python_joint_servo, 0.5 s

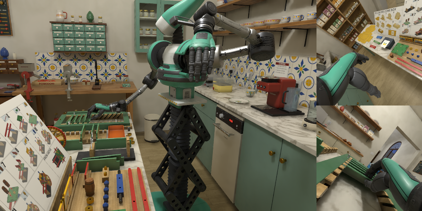R joints -8 50 -32 107 -61 -45 109, 477 -295 907, 69 -12 -71, 70 -13 70, 6, tips 15 35 124, 23 56 126, 6 56 125, -10 42 56, -22 42 51. L joints 76 131 -51 123 85 -83 52, 235 567 1279, 1 0 -100, -57 -82 -1, 96, tips 15 12 123, 21 -106 124, 4 -106 125, -13 -107 122, -28 -104 102. Torso joints 380. Base. Camera 614 1180 1366, -37 -89 -25, -92 38 2
right.servo_j([-0.138, 0.864, -0.553, 1.861, -1.060, -0.786, 1.896])
right.gripper.move(0.006)
right.move_thumb(0.015, 0.035, 0.124)
right.move_index(0.023, 0.056, 0.126)
right.move_middle(0.006, 0.056, 0.125)
right.move_ring(-0.010, 0.042, 0.056)
right.move_little(-0.022, 0.042, 0.051)
left.servo_j([1.321, 2.295, -0.893, 2.146, 1.481, -1.445, 0.902])
left.gripper.move(0.096)
left.move_thumb(0.015, 0.012, 0.123)
left.move_index(0.021, -0.106, 0.124)
left.move_middle(0.004, -0.106, 0.125)
left.move_ring(-0.013, -0.107, 0.122)
left.move_little(-0.028, -0.104, 0.102)
torso.move(0.380)
base.move(0.000, 0.000, 0.000)

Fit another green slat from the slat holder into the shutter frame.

right.servo_j([-0.043, 0.865, -0.578, 2.078, -0.621, -0.931, 1.474])
right.gripper.move(0.015)
right.move_thumb(0.015, 0.031, 0.124)
right.move_index(0.023, 0.061, 0.125)
right.move_middle(0.006, 0.062, 0.125)
right.move_ring(-0.010, 0.040, 0.062)
right.move_little(-0.022, 0.041, 0.054)
left.servo_j([1.319, 2.292, -0.894, 2.144, 1.480, -1.444, 0.903])
